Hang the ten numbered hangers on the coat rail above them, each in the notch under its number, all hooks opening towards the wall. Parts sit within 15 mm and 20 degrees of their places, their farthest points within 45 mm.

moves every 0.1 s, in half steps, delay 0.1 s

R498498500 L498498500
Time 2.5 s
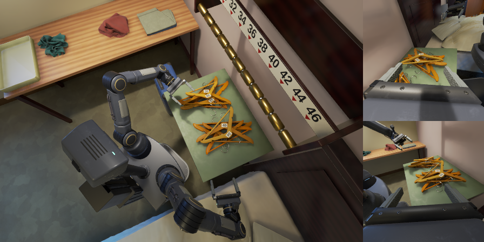C572 R545744244488538592599504511110e500668215 L499744366572535440431529434110e409679357

B500502497
B500507489
B501515477
B502523466
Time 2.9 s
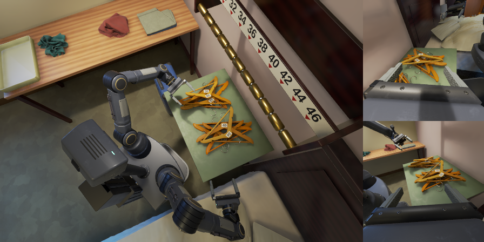C572 R544744243490538592599504509110e499668215 L500744366571535439429529435110e410679357

B503530455
B504535445
B504541435
B505546428
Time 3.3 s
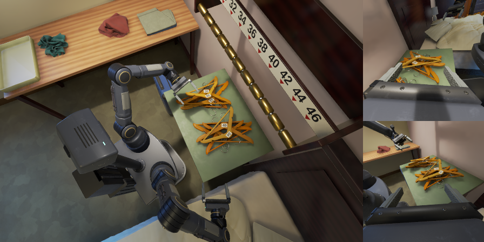C572 R532744238502538592600504496110e486668216 L505744365562535430421529445110e414679368

B506549424
B507551420
B507555415
B506555416
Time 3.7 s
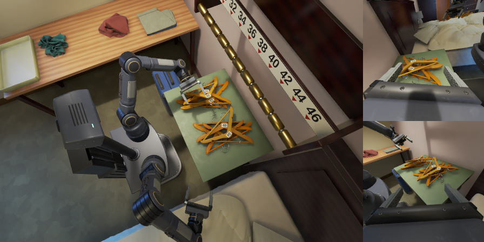C572 R512744232523538589596504474110e463668220 L514744362545535418411529464110e426679385

B506554417
B506550421
B506549423
B506545430
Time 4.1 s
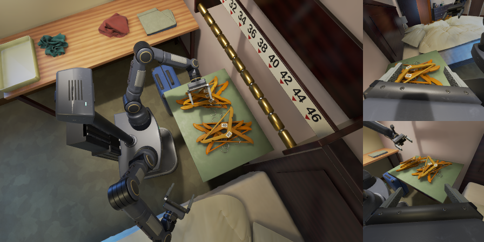C572 R490744231543539582588504452110e440668232 L523744358525535410405529486110e442679400

B505541437
B503534447
B502528456
B502521467
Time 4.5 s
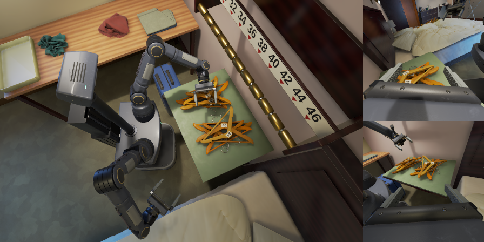C572 R475744234556539573578504438110e424668244 L528744353509535407404529502110e457679409

B501514479
B500506490
hold
L496498497
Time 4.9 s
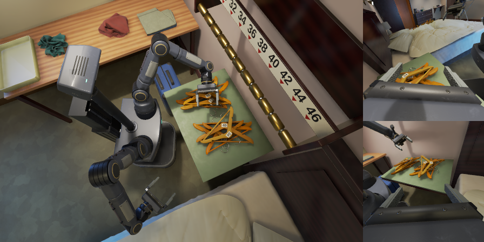C572 R470744236560539570575504434110e418668249 L530744352504535406405529507110e463679411

hold
hold
L498498502
R498490500e500492500 L498490502e500492500
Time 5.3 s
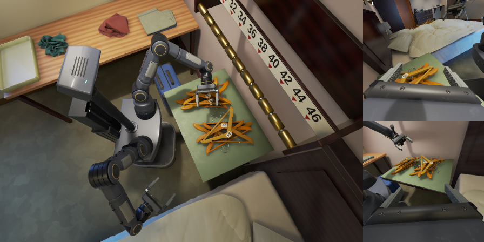C572 R470744235560539570575504434110e418668249 L530744351504535406405529507110e463679411

R498476500e500478500 L498476500e500478500
R498466502e500466500 L498466500e502466500
R498468502e500468498 L498468500e502468500
R498482502e500482498 L498482502e502482500
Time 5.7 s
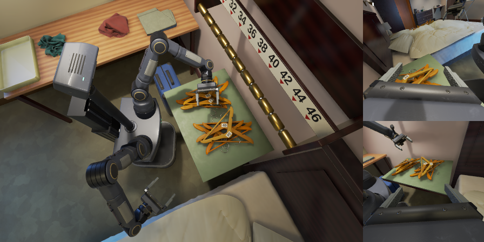C572 R470739235560539570575504434110e418664249 L529739351504535406405529507110e462675411

hold
hold
hold
hold
hold
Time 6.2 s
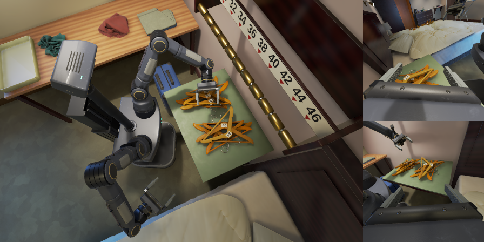C572 R470738235560538570575504434110e418662249 L529738351504535406405529507110e463673411

L500500498
L505506493502498500500
L512512486504494503500
L519516481506492503500
L524522475505490505500e516510500
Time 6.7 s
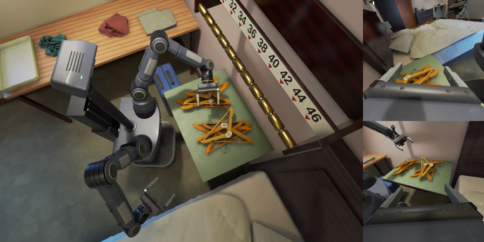C572 R470738235560539570575504434110e418662249 L531739350505536407404529506110e464673410

L531528470505486505500e518512501
L535532465507482505500e521514497
L538534459509482505500e523514491
L541536453509480505500e528516490
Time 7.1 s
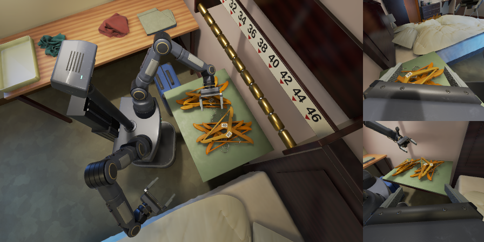C572 R470738235560539570575504434110e418662249 L537745344512541409403525498110e467676410

L545538452509476505500e530518490
L548538448509472507500e532520488
L548540446509470507500e533522485
L547540444507466507500e535524483
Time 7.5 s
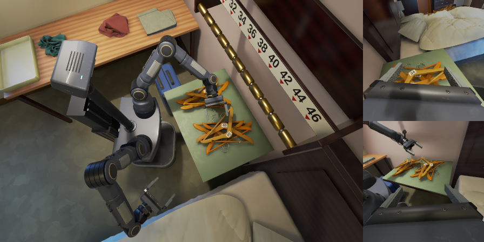C572 R470738235560539570575504434110e418662249 L547753333524547415403521484110e474679408

L543538444505464507500e535526483
L540534445505462507500e537528481
L538534447503460507500e538532477
L535530451503460507500e536532475
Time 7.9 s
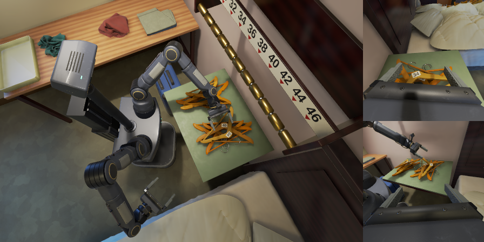C572 R470738235560539570575504434110e418662249 L556761322541553425409517462110e481685404

L529528452501456508500
L525520455499454506500
L516520462497454506500
L511518469497454506500
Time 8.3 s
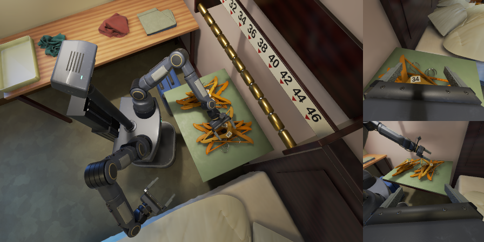C572 R470738235560539570575504434110e418662249 L563767311558556441424513437110e488692398

L503514476495454505500
L497510481495454505500e526534463
L490508486495454503500e527540468
L485508494495454503500e525540467
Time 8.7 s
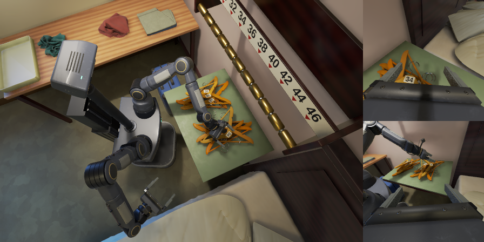C572 R470738235560539570575504434110e418662249 L564770305572557460447507415110e494699392

L480504499495456503500e523538467
L475504504495456503500e519536468
L473500508496458501500e516536470
L468500510496460501500e514536470
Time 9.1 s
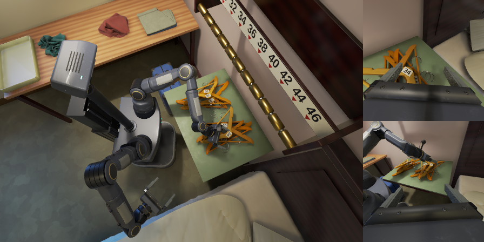C572 R470738235560538570575504434110e418662249 L560772305579558482476503403110e499707386

L467498515498464500500e512530473
L465496517498466500500e512532475
L467494515498470500500e510528475
L469496516498472500500e507526477
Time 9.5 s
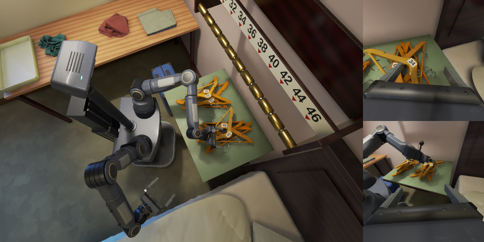C572 R470738235560539570575504434110e418662249 L554771307581559502502501400110e502714380

L471496516500474500500e505522479
L472496514500478500500e505520482
L476494513500482500500e504518484
L480496509500486500500e503514490
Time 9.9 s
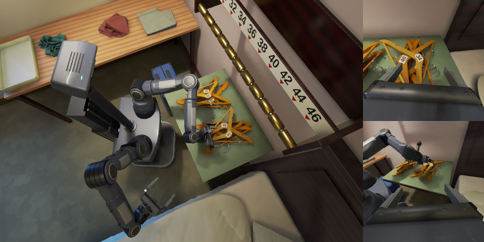C572 R470738235560538570575504434110e418662249 L548771310579559516520500402110e503718376

L487498508500490500500e501508492
L491496507e501506494
Le500502498
hold
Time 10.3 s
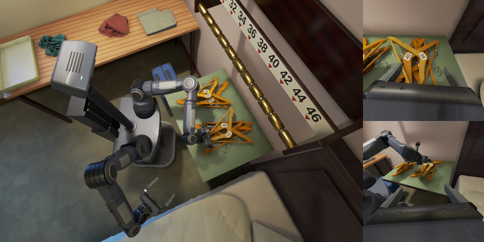C572 R470738235560538570575504434110e418662249 L545770311578559522527500404110e503720375

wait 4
L498498502
hold
L497498504
hold
L498498502
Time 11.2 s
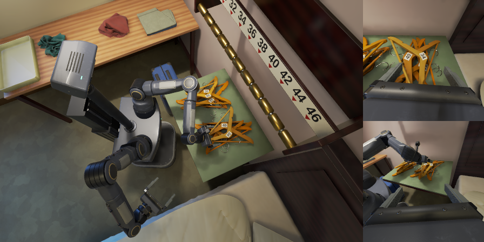C572 R470738235560538570575504434110e418662249 L545770311578559522527500404110e503720375

L498498502500500500460
L500506502502498500460
L504516503504498501460
L508522503
L507524505504500501460
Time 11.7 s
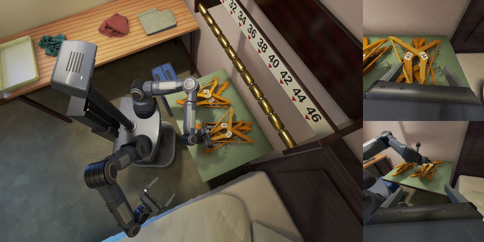C572 R470738235560538570575504434110e418662249 L546772311577559524528502404100e503721374

L507524505504500501460
L508524503504500501471
L508522503504500501500
L508524503504500503500
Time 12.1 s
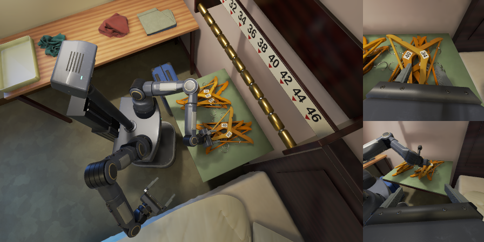C572 R470738235560538570575504434110e418662249 L548778312577559526528505404054e504724373

L508522503504500503500
L507524505504498501500
L507524505504498501500
L508524503504500501500
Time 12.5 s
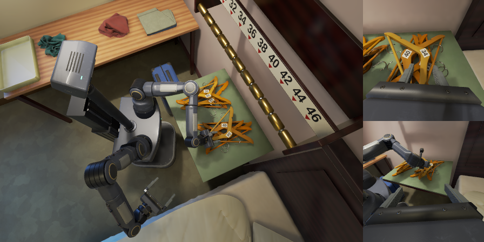C572 R470738235560538570575504434110e418662249 L550783312576559528529508405049e504726371

L508522503
L507526505502500500500
L509528507
L511530506502500500460
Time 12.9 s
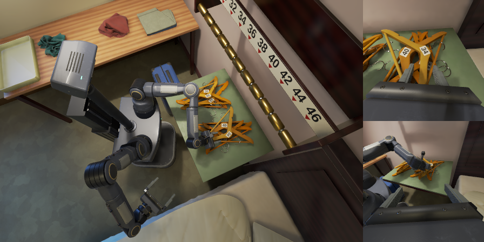C572 R470738235560538570575504434110e418662249 L552788313576558529529510405049e505729370

L509530505502500500460
L509530505500500500460
L507518505
L501508504500500500463
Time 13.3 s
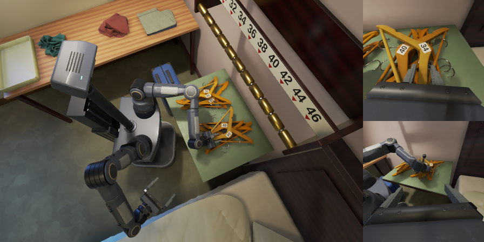C572 R470738235560538570575504434110e418662249 L554795314576558530529511405029e505733369

hold
hold
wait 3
R502492516497494495460 L496476499498502500500
R505484533496488489460 L494450499498506500500
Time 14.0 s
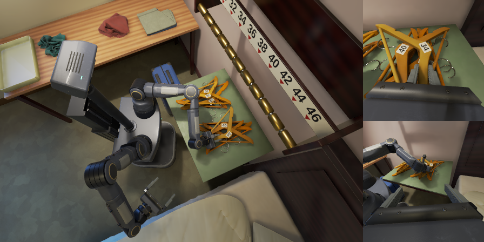C572 R470738235560538570575504434110e418662249 L554795314576558530529511405024e505733369

R509476550492482483460 L492422499496510497500
R513474561491476478460 L490412503497514495500e497454538
R515472565491474477460 L482416510495520495500e494452556
R515474567492472475460 L479428519493528493500
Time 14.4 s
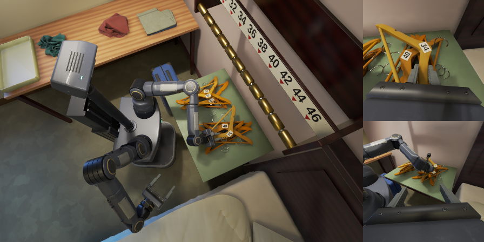C572 R472734244555536575582493443078e417660253 L553782313578558523523509403024e504726375

R515476567490472474500 L476446527489534492500
R515480565490472474500 L475462531489536492500
R515482563490472474500 L473472532489536490500
R515486561490472474500 L471474532489536490500
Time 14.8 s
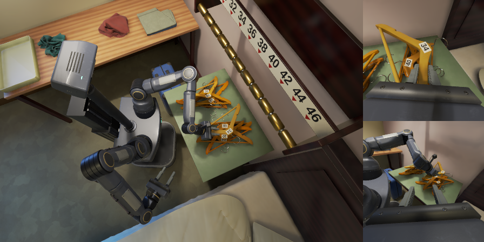C572 R476730257546533583589474461040e415659257 L548771318583555501501501400024e502717392

R516490557490474474500 L471476532489536492500
R516492555490474474500 L471474532489536492500
R517494553490472474500 L471474532489538490500
R515498551489472476500 L469474532489536490500
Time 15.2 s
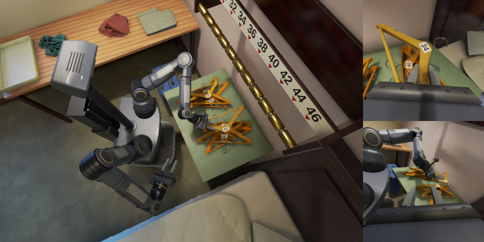C572 R480728269535532588588456482038e414659257 L543766324583550475474494404024e494713414

R517502549490472474500 L469474534489536490500e435502602
R519502549490474474500 L467472534489536492500e428506595
R523502550490474474500 L469474534489536492500e423506588
R523502552489474476500 L467474534489536490500
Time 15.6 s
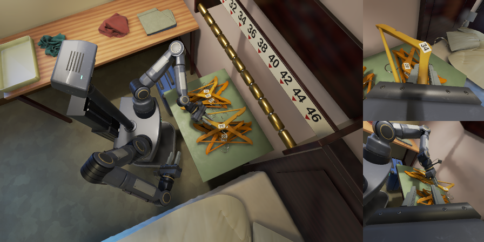C572 R484728279522533592580440502038e416660254 L536761331576542450450489414024e481713434

R527502552489474476500 L467474534489536490500
R530502557490472474500 L465472533489538490500
R534500561490472474500 L465472533489538492500
R537498566490472474500 L465472533489538492500
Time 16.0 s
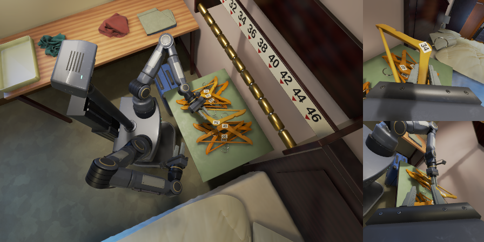C572 R490728290511537592566428521038e420662249 L530756338563534430429487431024e465714448

R541496569490474474500 L463472535487538492500
R543494569490474474500 L463472535487538490500
R546492573490472474500 L463472535487538490500
R548492574490472474500 L463474535489536492500
